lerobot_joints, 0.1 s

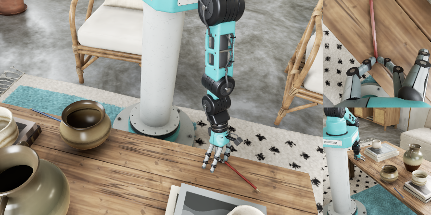R joints -85 112 60 -5 -18 78, 38 525 400, -5 44 -90, 99 11 0, 2, tips 0 -10 121, 19 84 111, 0 6 122, -19 84 111. Camera 584 856 1158, -43 -60 -67, -85 53 8
{"j1.pos": -85.2, "j2.pos": 111.8, "j3.pos": 60.1, "j4.pos": -5.0, "j5.pos": -17.7, "j6.pos": 78.2, "grip.pos": 2, "thumb_x.pos": 0.0, "thumb_y.pos": -10.4, "thumb_z.pos": 121.0, "index_x.pos": 19.3, "index_y.pos": 83.6, "index_z.pos": 110.7, "middle_x.pos": 0.0, "middle_y.pos": 6.0, "middle_z.pos": 122.4, "ring_x.pos": -19.3, "ring_y.pos": 83.6, "ring_z.pos": 110.7}

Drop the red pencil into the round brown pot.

{"j1.pos": -83.7, "j2.pos": 111.5, "j3.pos": 63.7, "j4.pos": -5.5, "j5.pos": -20.6, "j6.pos": 76.3, "grip.pos": 0, "thumb_x.pos": 0.0, "thumb_y.pos": -6.0, "thumb_z.pos": 119.5, "index_x.pos": 19.3, "index_y.pos": 78.9, "index_z.pos": 114.6, "middle_x.pos": 0.0, "middle_y.pos": -1.0, "middle_z.pos": 119.5, "ring_x.pos": -19.3, "ring_y.pos": 78.7, "ring_z.pos": 114.6}
